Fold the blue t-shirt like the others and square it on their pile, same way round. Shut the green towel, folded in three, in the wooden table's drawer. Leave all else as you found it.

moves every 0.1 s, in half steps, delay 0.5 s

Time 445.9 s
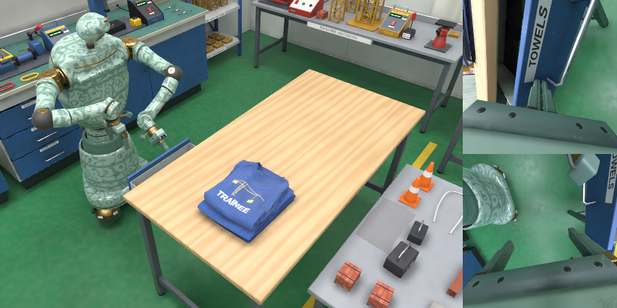C541 R357809626500600500579500438110e301740582 L421831628560561448453579539002e420758709

L539510475497498495500
L533508477498498496500
L531506481499498498500
L529506482499498498500
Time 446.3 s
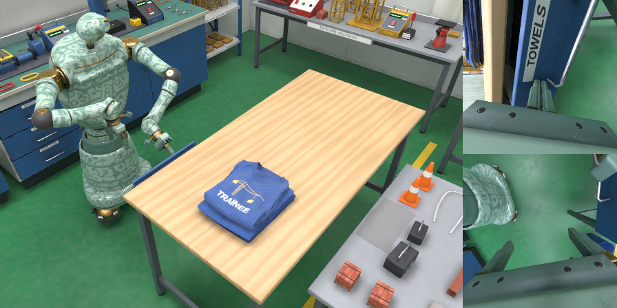C541 R357809626500600500579500438110e301740582 L429831621564555446458584535002e418760706

L526506486
L523506488
L521506489500498500500
L519506492
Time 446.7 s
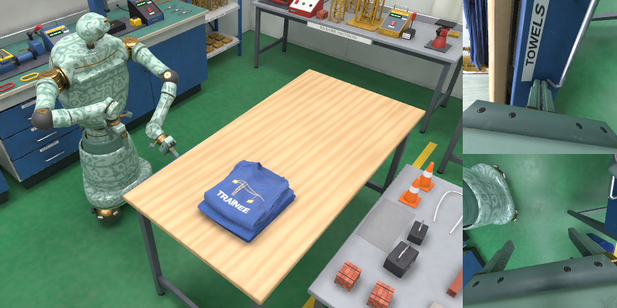C541 R357809626500600500579500438110e301740582 L435832616566551444461586533002e415762704

L513506495
L511506499502498499500
hold
hold
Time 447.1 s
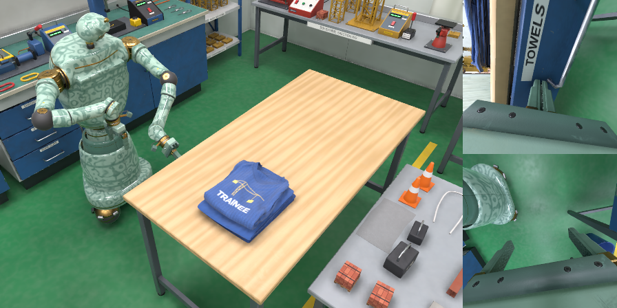C541 R357809626500600500579500438110e301740582 L438832614566550444462587532002e414762702

L512508498
L516508496
L518510495
L518510495
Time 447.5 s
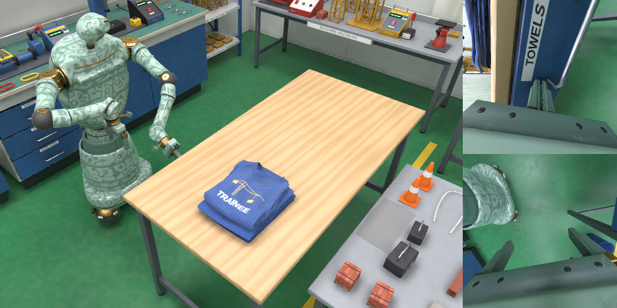C541 R357809626500600500579500438110e301740582 L438832613566549444462587532002e414763702

L517510498
L515510499
L515510499
L516510496
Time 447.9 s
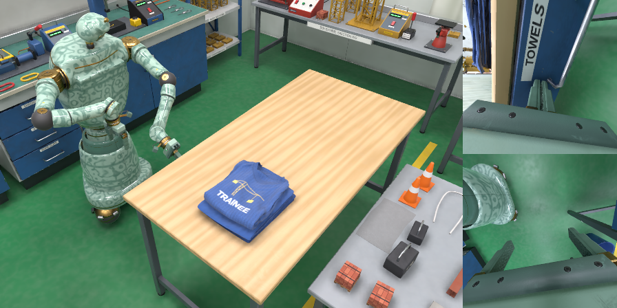C541 R357809626500600500579500438110e301740582 L439832612566549444463587532002e413763702

L516508496
L515508499e493496492
L515508499
L515508499
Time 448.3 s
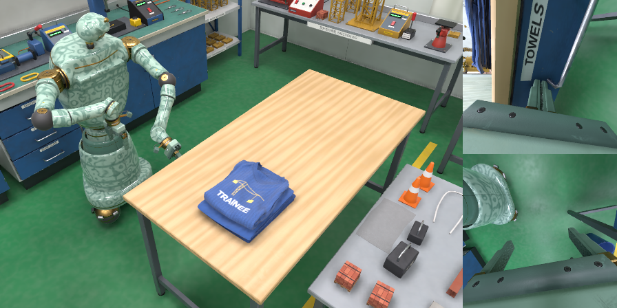C541 R357809626500600500579500438110e301740582 L440832612566549443463587532003e412763701

L514508497
L514508497
L516508496
L517508498
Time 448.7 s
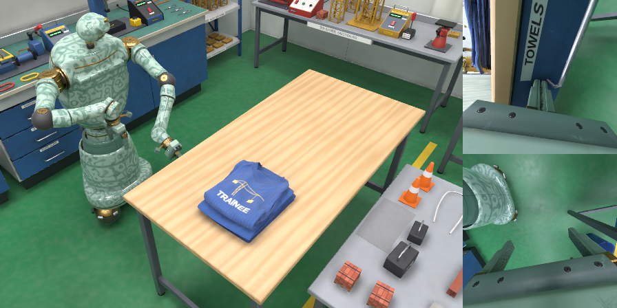C541 R357809626500600500579500438110e301740582 L441832611566549443463587532002e412763700

L515508499
L515508499
L517508498
L518508495
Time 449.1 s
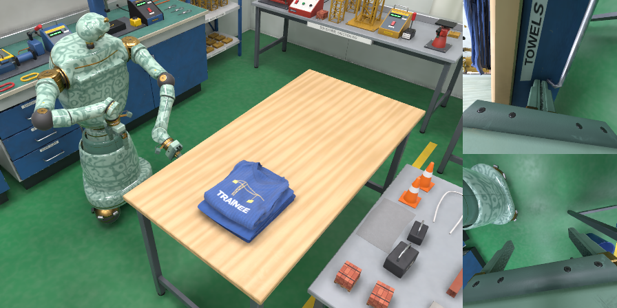C541 R357809626500600500579500438110e301740582 L443832610566549444463587532002e411763700

L502502499500500500500
hold
hold
hold
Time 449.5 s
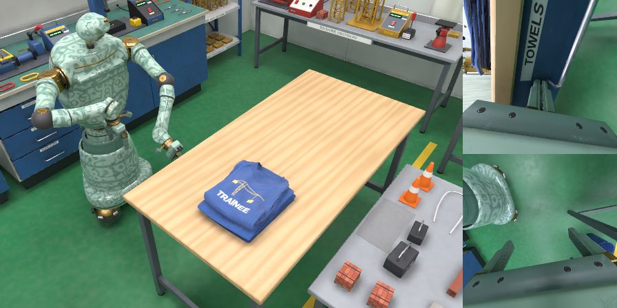C541 R357809626500600500579500438110e301740582 L443832609566549443462587532002e411763699

hold
hold
L496500505
L488500511
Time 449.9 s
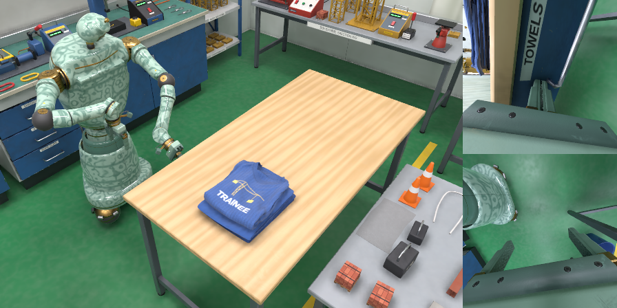C541 R358809626500600500579500438110e301740582 L443832609566549443463587532002e411763700

L478498519
L472498524
L468498533
L460498540500500500522e520494521
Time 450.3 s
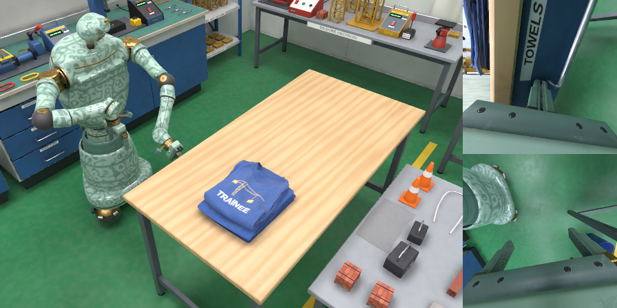C541 R357809626500600500579500438110e301740582 L443832610566549443463587532002e411763700

L459494543501500502500e521490523
L459492545502500504532e522490524
L459488550506500506500
L459486554507500508521
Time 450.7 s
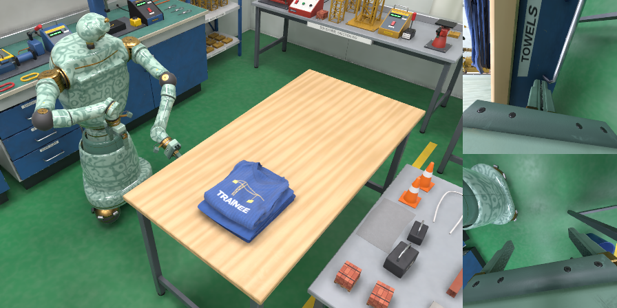C541 R357809626500600500579500438110e301740582 L437832615566549443462587532002e415763704

L462482555507500508500
L463482554509500509522e519482526
L467480548509500509500e517478523
L470478546507500510521e516480521
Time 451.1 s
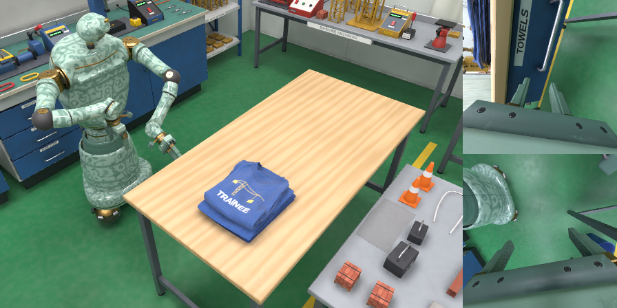C541 R357809626500600500579500438110e301740582 L430831623565551444461586533046e420760709

L474478544507498510500
L475476543510498510500
L477474542510500510500
L481472540508500511500
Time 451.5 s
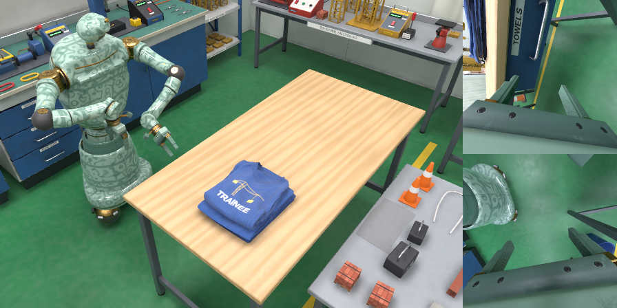C541 R357809626500600500579500438110e301740582 L422827635562558447456581538089e424757715

L484474534508500511500
L487476527509500509500
L493482520506500506500
L496488514505500504500
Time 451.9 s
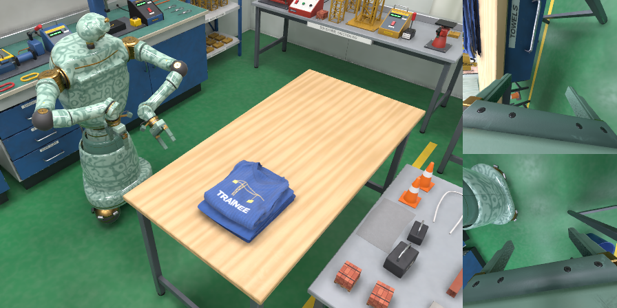C541 R357809626500600500579500438110e301740582 L416822644557566451450575543110e428752720

L497494506
hold
hold
hold
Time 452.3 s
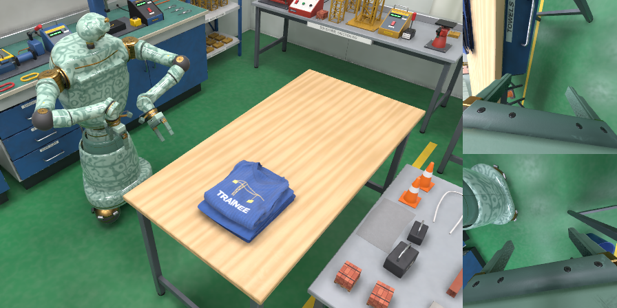C541 R357809626500600500579500438110e301740582 L413817651552572455445569547110e430748724

hold
hold
hold
hold
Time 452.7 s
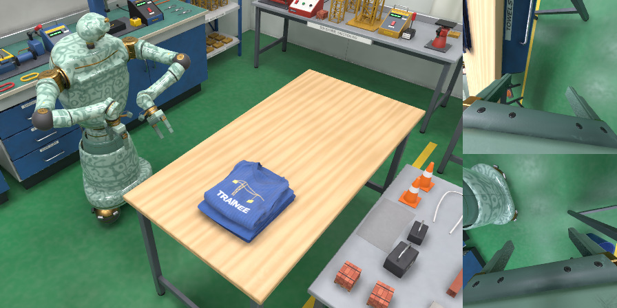C541 R357809626500600500579500438110e301740582 L413816652551574456444567548110e431747725

hold
hold
hold
hold
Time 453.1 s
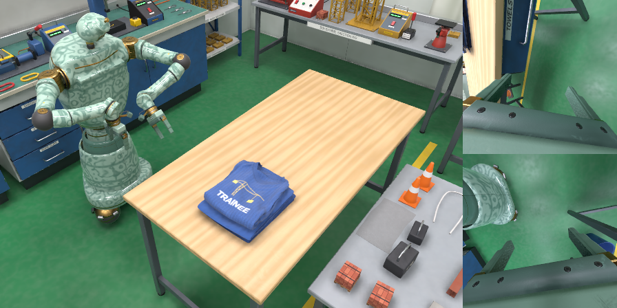C541 R357809626500600500579500438110e301740582 L413816652551574456444567548110e431747725

hold
hold
hold
hold
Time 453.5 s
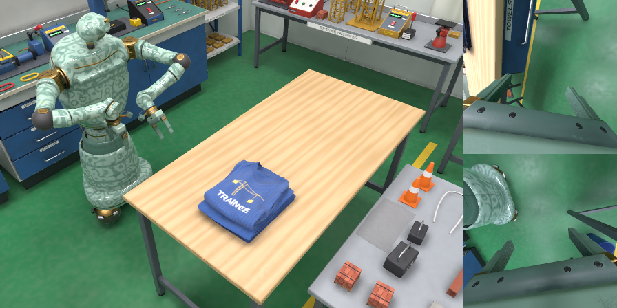C541 R357809626500600500579500438110e301740582 L413816652551574456444567548110e431747725

done
